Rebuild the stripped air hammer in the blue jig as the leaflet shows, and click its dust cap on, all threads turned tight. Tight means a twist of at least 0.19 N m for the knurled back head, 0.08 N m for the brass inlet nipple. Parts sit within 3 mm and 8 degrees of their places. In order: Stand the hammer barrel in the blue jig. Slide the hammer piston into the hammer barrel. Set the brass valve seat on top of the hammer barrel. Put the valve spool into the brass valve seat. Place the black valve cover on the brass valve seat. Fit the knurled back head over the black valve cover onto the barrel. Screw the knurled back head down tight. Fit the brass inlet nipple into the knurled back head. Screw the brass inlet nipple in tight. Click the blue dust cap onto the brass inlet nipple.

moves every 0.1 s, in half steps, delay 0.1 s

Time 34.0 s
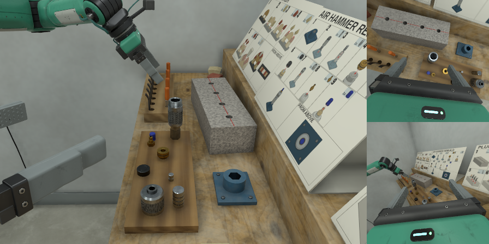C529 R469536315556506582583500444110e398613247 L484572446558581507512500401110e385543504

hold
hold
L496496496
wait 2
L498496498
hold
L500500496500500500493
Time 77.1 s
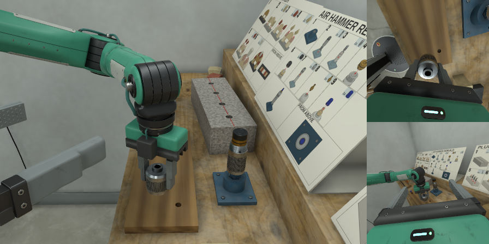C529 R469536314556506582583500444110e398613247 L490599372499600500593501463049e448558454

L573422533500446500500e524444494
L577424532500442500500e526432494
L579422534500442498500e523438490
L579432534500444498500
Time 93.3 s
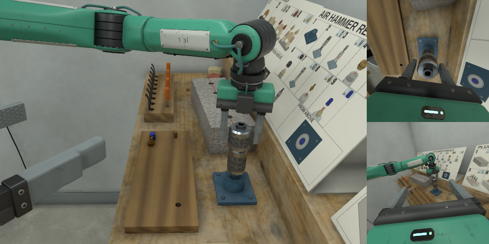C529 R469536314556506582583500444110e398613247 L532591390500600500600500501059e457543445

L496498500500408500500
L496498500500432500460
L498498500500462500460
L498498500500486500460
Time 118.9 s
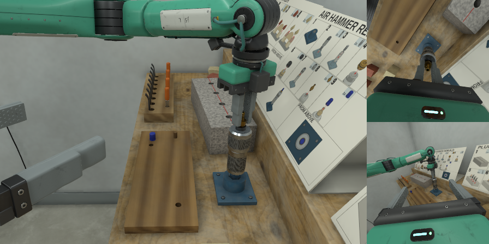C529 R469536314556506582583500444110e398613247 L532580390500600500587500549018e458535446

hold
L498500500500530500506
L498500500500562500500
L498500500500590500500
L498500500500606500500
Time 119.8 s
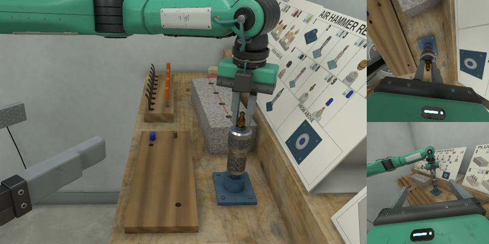C529 R469536314556506582583500444110e398613247 L532580390499600500586501450018e458533446

L498500498500618498500
L498500498498618500500
L498500498498618500500
L498500498498620500500
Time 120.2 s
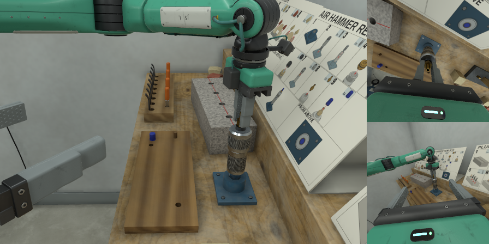C529 R469536314556506582583500444110e398613247 L532580390499600500507500400018e458531446

L498500498498620500500
L498500498498618500500
L498500498498618500500
L498500498498618500500
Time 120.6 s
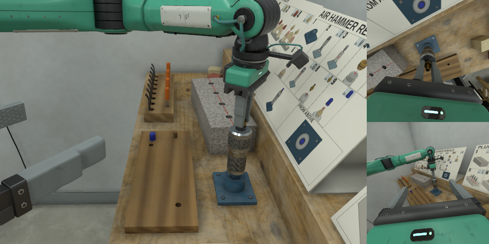C529 R469536314556506582583500444110e398613247 L532580390499600500428500431018e458530446

L498500498498618500500
L496500498498618500500
L496500500498620500500
L498500500498620500500
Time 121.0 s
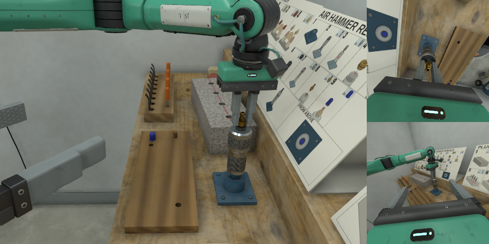C529 R469536314556506582583500444110e398613247 L532580390500600500401500510018e458529447

L498500498498618500500
L498500498500618500500
L498498500500618500500
L498498500498618500500
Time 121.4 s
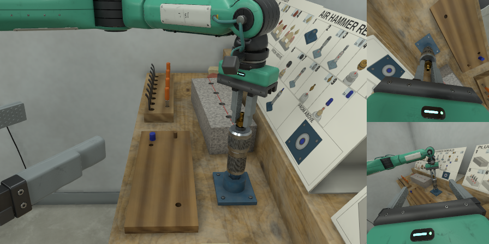C529 R469536314556506582583500444110e398613247 L532580390500600500444500583018e458528447

L498498500498618500500
L498498500500616500500
L498498500500596498500
L498498500500570500500
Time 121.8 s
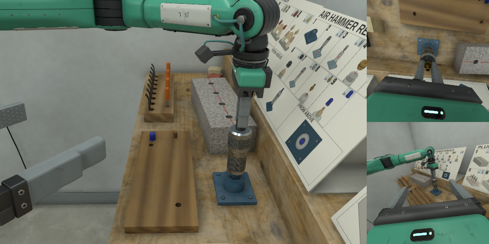C529 R469536314556506582583500444110e398613247 L532580390499600500525500597018e458528447

L498498500500538500500
hold
hold
hold
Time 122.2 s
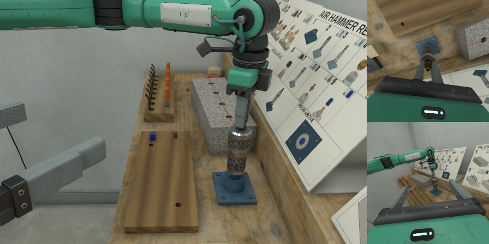C529 R469536314556506582583500444110e398613247 L532580390499600500547500588018e458528447

hold
L498498500500500500513
hold
hold
hold
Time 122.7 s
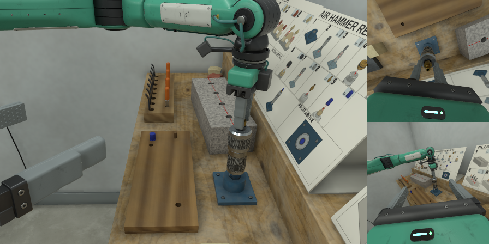C529 R469536314556506582583500444110e398613247 L532580390499600500547500588031e458528447

L498498500500484500500
L498498500500458500500
L498500500500428500500
L496500500500402500500
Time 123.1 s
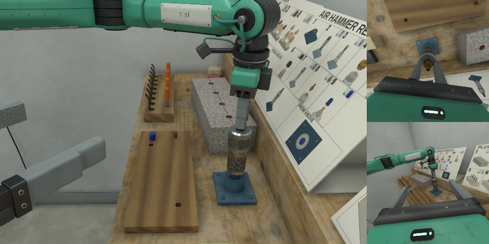C529 R469536314556506582583500444110e398613247 L532580390499600500520500598031e458528447

L496498500500388500500
L498498500500382500500
L498498500500382500500
L498498500500382500500
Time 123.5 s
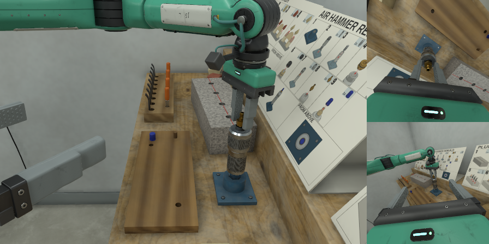C529 R469536314556506582583500444110e398613247 L532580390499600500440500580031e458529447

L498498500502384500500
L498498500502384500500
L496498500500382500500
L496498500500382498500
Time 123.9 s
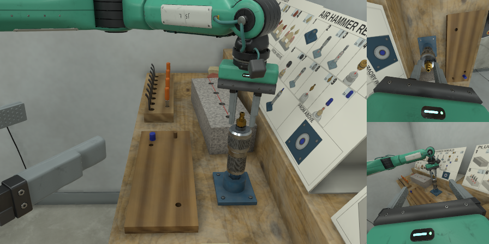C529 R469536314556506582583501444110e398613247 L532580390499600500400499506031e458530447

L498498500500382500500
L498498500500382500500
L498498500500384500500
L498498500500384500500
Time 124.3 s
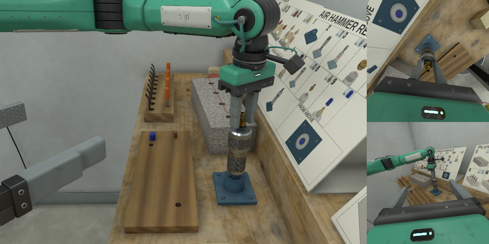C529 R469536314556506582583501444110e398613247 L532580390499600500430499428031e458531447

L498498500500382500500
L496498500502382500500
L496498500502382500500
L498498500500384500500
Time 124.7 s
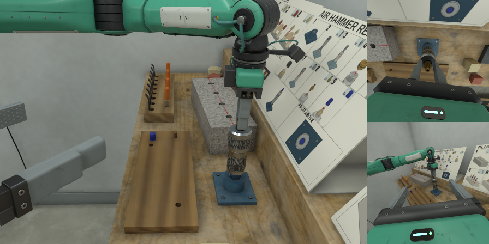C529 R469536314556506582583500444110e398613247 L532580390500600500510500400031e458532447

L498498500500384500500
L496498500500382500500
L496498500500382500500
L498498500500382500500
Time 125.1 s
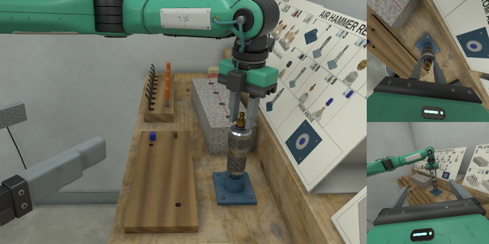C529 R469536314556506582583500444110e398613247 L532580390500600500582500443031e458533447

L498498500500396500500
L498498500500418502500
L498498500500446502484
L498498500500476500500
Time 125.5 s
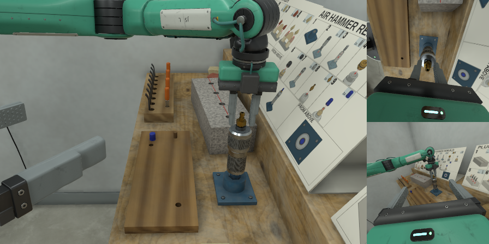C529 R469536314556506582583500444110e398613247 L532580390499600499600501500019e458534446

hold
L498500500500500500500
L498500500500516500495
L498500500500542500500
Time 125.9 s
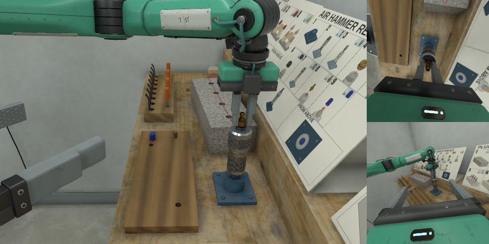C529 R469536314556506582583500444110e398613247 L532580390499600500600501499018e458534446

L498500500500572500500
L498500500500598498500
L498500500500614498500
L498500500500618498500
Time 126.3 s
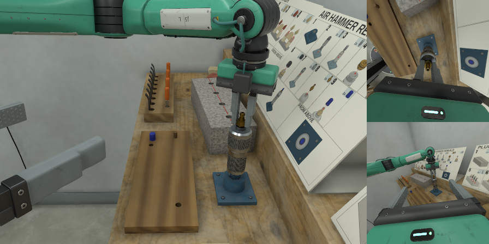C529 R469536314556506582583500444110e398613247 L532580390499600500578500437018e458533446

L500500500500618500500
L500500500500618500500
L498500500498618498500
L498500500498618498500
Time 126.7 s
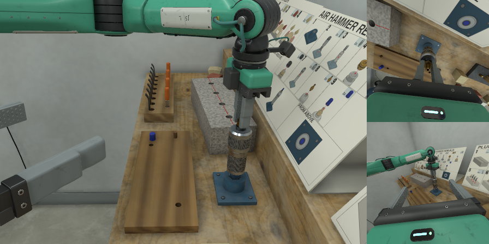C529 R469536314556506582583500444110e398613247 L532580390499600500503500400018e458531446

L498498500498618498500
L500498500498618500500
L500498498500616500500
L498498498500616498500
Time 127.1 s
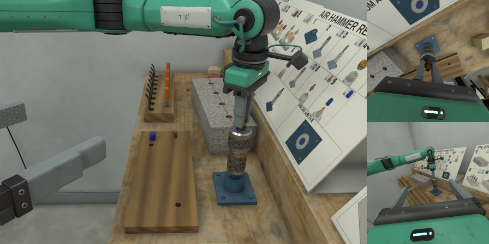C529 R469536314556506582583500444110e398613247 L532580390499600500426500433018e458530446

L498498498498618498500
L498498500498618500500
L498498500498618500500
L498498498500618500500
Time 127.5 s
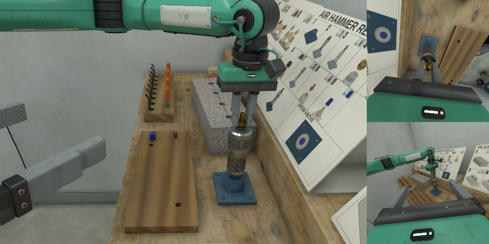C529 R469536314556506582583500444110e398613247 L532580390499600500401499513018e458529447

L498498498500618500500
L498498498498618500500
L498498500498618500500
L498498500498618500500
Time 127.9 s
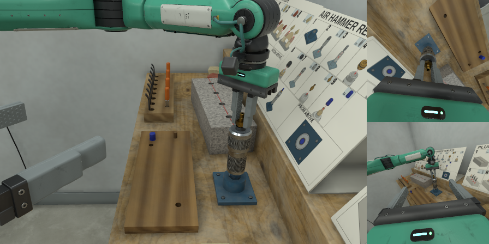C529 R469536314556506582583500444110e398613247 L532580390499600500446500584018e458529447

L498498500500618500500
L498498498500618498500
L498498498500606498500
L498498500498584500500
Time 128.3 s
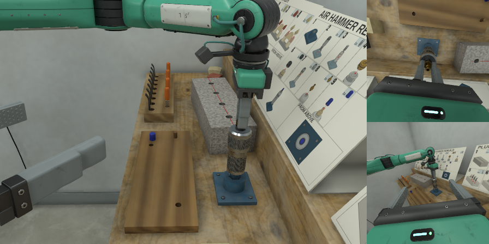C529 R469536314556506582583500444110e398613247 L532581390500600500526500597018e458528447

L498498500498554500500
L496498500500524500500
hold
L498498500
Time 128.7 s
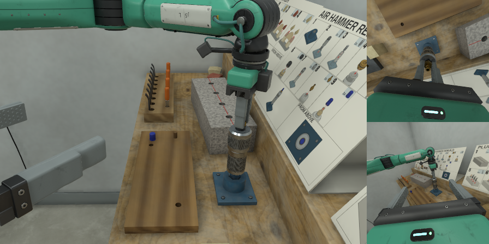C529 R469536314556506582583501444110e398613247 L532581390499600500549500587018e458528447

hold
hold
L498498500500500500513
hold
hold
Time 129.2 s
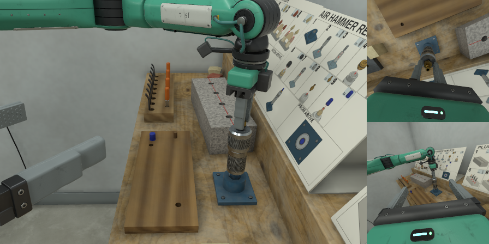C529 R469536314556506582583500444110e398613247 L532581390499600500549500587031e458528447

L496498500
L496498500500484500500
L498498500500456500500
L498498500500426500500
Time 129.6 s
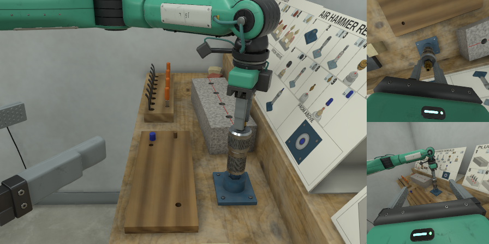C529 R469536314556506582583500444110e398613247 L532581390499600500536500593031e458528447

L498498500500402500500
L496498500500388500500
L496498500500384500500
L498498500500384500500
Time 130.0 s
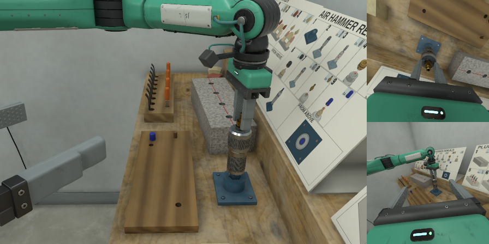C529 R469536314556506582583500444110e398613247 L532581390499600500460500592031e458529447

L498498500502382500500
L498498500502382500500
L498498500500382500500
L496500500500382500500
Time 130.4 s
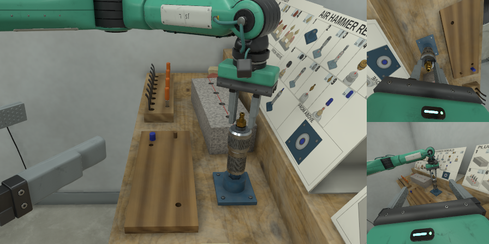C529 R469536314556506582583501444110e398613247 L532580390499600500404499529031e458529447

L496500502500384500500
L498498500500384500500
L498496500500382500500
L498498500500382500500
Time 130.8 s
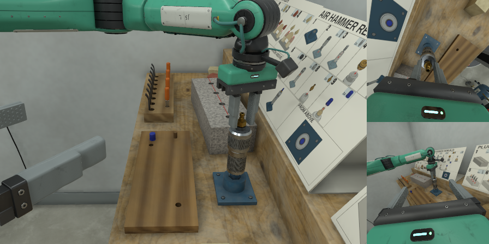C529 R469536314556506582583500444110e398613247 L532581390499600500416499446031e458530447

L498498500502382500500
L498498500502384500500
L498498500502384500500
L496498502500382500500
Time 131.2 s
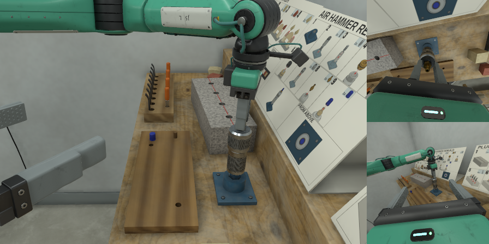C529 R469536314556506582583500444110e398613247 L532581390499600500486500401031e458531446

L496498500500382500500
L496498500500382500500
L498498500502384500500
L498498500502384500500
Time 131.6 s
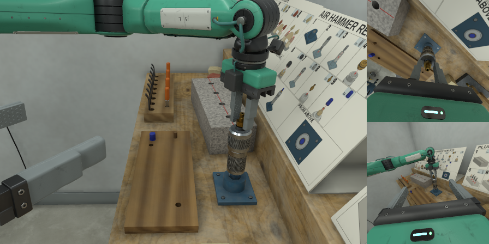C529 R469536314556506582583500444110e398613247 L532581390499600500566500425031e458533446

L498498500500382500500
L498498500500394500500
L498498500500416500500
L496498500500446500484
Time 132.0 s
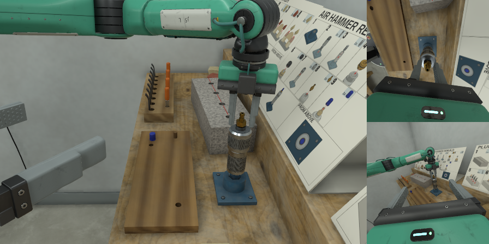C529 R469536314556506582583500444110e398613247 L532581390500600500600500491031e458534446

L496498500500476500500
hold
hold
L498498500500516500500
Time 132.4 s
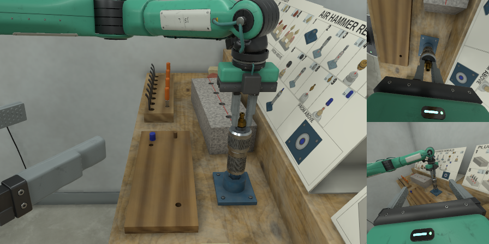C529 R469536314556506582583500444110e398613247 L532581390500600500600500502018e458534446

L498498500500544500495
L498498500500574500500
L498498500500598500500
L498498500500612500500
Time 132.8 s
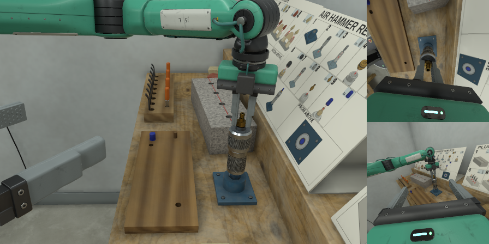C529 R469536314556506582583500444110e398613247 L532581390499600500589501454018e458533446

L498498500500616498500
L498498500500616498500
L498498500498618500500
L498498500498618500500
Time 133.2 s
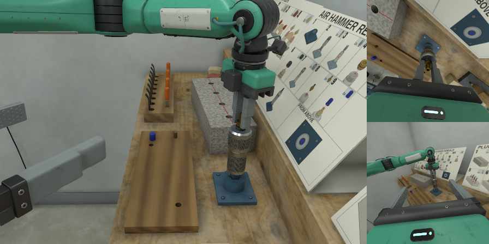C529 R469536314556506582583500444110e398613247 L532581390499600500524500403018e458532446

L498498500500618498500
L498498500498616498500
L498498500498616500500
L498498498500618500500
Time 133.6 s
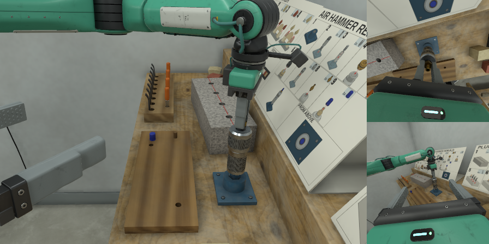C529 R469536314556506582583500444110e398613247 L532581390499600500442500419018e458531447

L498498498500618500500
L498498498498618500500
L498498500498616500500
L498498500498616500500
